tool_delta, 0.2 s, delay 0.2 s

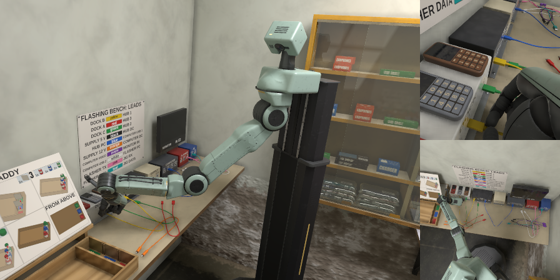R -407 782 1216, -41 91 6, 47 15 87, 0, tips 21 44 129, 25 64 131, 8 54 76, -14 51 68. Base. Camera 817, 2 31 95, 100 -7 0

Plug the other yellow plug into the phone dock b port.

R501500500500500500509t500493500i498513500m500499507r500498507
